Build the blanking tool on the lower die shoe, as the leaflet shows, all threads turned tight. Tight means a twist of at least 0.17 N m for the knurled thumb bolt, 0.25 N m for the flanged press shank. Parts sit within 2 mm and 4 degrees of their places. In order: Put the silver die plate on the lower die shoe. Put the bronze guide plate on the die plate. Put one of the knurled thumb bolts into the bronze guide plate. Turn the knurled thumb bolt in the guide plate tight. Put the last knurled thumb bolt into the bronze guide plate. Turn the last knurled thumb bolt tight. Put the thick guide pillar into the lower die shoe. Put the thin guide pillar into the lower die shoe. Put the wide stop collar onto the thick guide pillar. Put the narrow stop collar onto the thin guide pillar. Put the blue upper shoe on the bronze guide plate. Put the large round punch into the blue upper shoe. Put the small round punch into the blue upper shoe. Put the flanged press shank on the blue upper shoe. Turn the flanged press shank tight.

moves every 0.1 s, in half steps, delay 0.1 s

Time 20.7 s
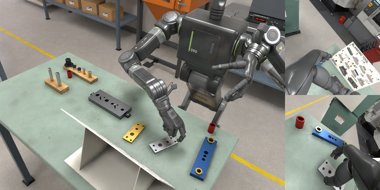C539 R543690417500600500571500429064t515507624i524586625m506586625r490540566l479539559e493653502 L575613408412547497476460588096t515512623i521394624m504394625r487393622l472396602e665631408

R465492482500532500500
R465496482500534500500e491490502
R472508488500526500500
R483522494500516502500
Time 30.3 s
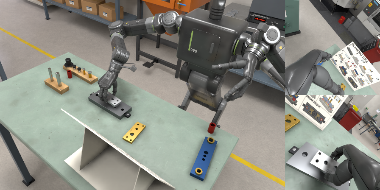C539 R468691475500600499437499422044t516517624i523576625m506575625r490543556l478542551e473643574 L575613408412547497476460589096t515512623i521394624m504394625r487393622l472396602e665631408

hold
hold
R500494502
R500490502
R500484502
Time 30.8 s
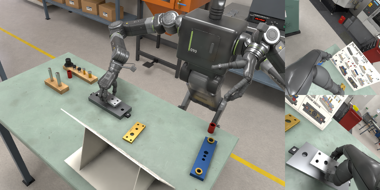C539 R468691475500600499437500422044t516517624i524576625m506576625r490543556l478542551e473643574 L575613408412547497476460589096t515512623i521394624m504394625r487393622l472396602e665631408

R500482502500500498500
R498484502497498495500
R496486501494498492500
R496486501494498492500
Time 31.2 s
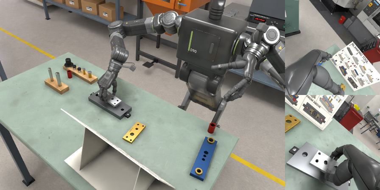C539 R468690475502600500438501422044t516517624i524576625m506576625r490543556l478542551e473643574 L575613408412547497476460588096t515512623i521394624m504394625r487393622l472396602e665631408

R496488501
R496492501t501537488
R498496502498500500500
R498500502
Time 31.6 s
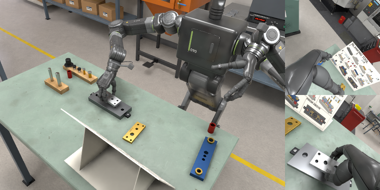C539 R468690475506600498439502421044t516517624i524576625m506576625r490543556l478542551e473642575 L575613408412547497476460589096t515512623i521394624m504394625r487393622l472396602e665631408

R500504502
R500506502
R500506502
R500506502
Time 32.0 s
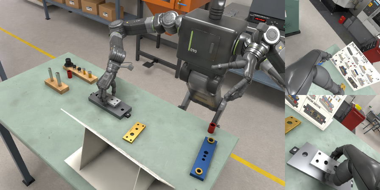C539 R468692475506600497439502421044t515517624i524576625m506576626r490543556l478542551e473643576 L575613408412547497476460589096t515512623i521394624m504394625r487393622l472396602e665631408

R500506502
R500506502
R500508502
R500508502
